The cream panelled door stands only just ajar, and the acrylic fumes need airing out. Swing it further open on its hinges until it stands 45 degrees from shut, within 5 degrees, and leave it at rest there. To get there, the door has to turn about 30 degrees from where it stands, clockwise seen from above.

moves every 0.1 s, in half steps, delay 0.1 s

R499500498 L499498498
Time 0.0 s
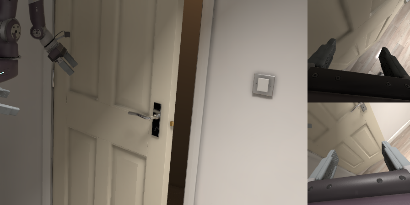C515 R388610624569534564554535423094e341522592 L416606767567573514501518402094e370498739

L509500491500502500500
L523502480503506501493
L541506466505512502500
L558506456506516504495
L569508446506518504500
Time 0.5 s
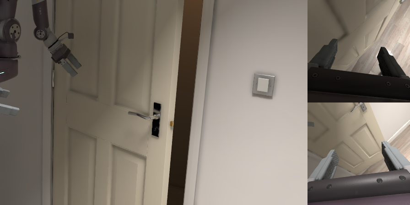C515 R387610624569534564553535423094e341522592 L424608761566574512494521402082e376499736

L575510439508522503494
L577512435508524503500
L579512434508522503495
L579512434508522503500
L578514432508524503495
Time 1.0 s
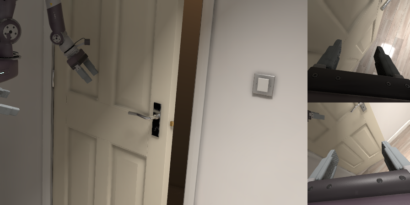C515 R388610624569534564553535423094e341522592 L443611746565576505477526406071e386501729

L577516435508524503500
L578518437508522503494
L578520437506522504500
L578522437506522504495
R498498501 L579526439508524503500
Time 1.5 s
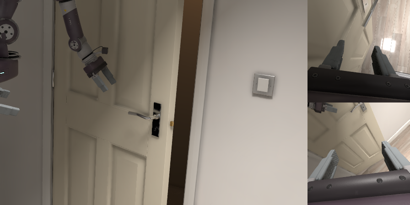C515 R388610624569534564553535423094e341522592 L464616730562578498457531415055e399507721

L578532441508524503496
L569536450508522503500
L561540461505518502500
L548536474504514500500
L532530484503512501500
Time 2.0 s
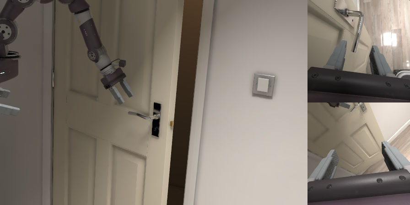C515 R388610624569534564553535423094e341522592 L483626717559581492442535427051e414518715

L517516494
L504506498502502499497
hold
hold
hold
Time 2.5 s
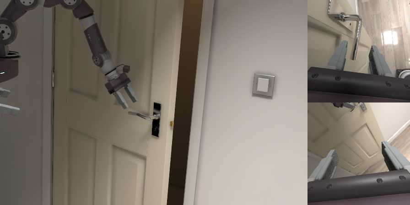C515 R388610624569534564553535423094e341522592 L486629716558581491438536430048e418523714

hold
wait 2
L496496500
L496494500
hold
hold
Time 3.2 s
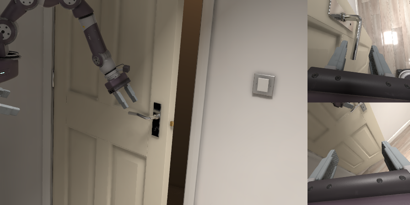C515 R388610624569534564553535423094e341522592 L486629716558581491439536430048e418522714

L500502500
L513518498
L527538496
L539554494499500498500
L544560494
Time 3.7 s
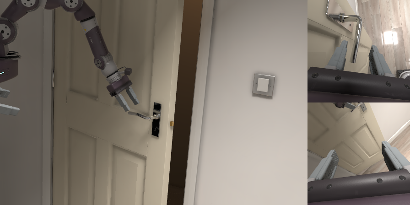C515 R388610624569534564553535423094e341522592 L490635715558581491438536430048e422530714

L538554495
L527538496
L514518497499500498500
hold
L498496501
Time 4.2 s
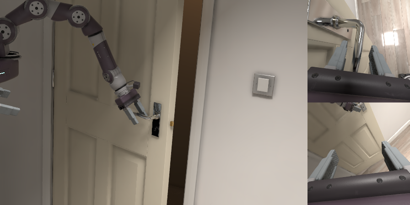C515 R388610624569534564553535423094e341522592 L498646714558581490438535430048e427540714

L496498500500500500460
L498498501500500500460
L500498500500500500461
L496500497
hold
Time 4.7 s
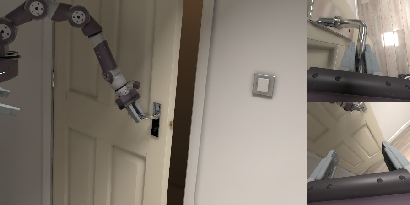C515 R388610624569534564553535423094e341522592 L498645714558581490438536430020e427540714

hold
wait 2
L496498496500500500506
L488498488500502500500
L479498479500504500500
L467498469500508500500
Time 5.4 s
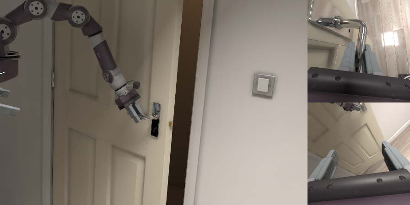C515 R388610624569534564553535423094e341522592 L498645714558581490438536430020e427540713

L456498459500510500500
L443500452500512500506
L434498448500514500500
L426498445498516501500
L423498447498516501500
